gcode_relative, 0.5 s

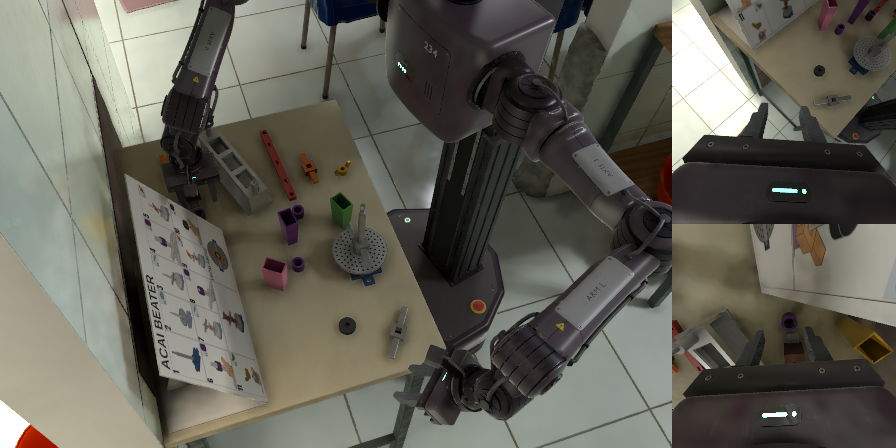R 577 -162 67, 0 0 -100, 97 -24 0, 56. L 458 462 185, 30 -57 -77, -89 -46 0, 44. Base. Camera 775 733 1240, -30 -48 -83, -85 52 0

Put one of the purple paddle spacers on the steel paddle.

T1 G91 G1 X0.8 Y0.4 Z-14.6
T2 G91 G1 X0.3 Y-0.1 Z-0.1
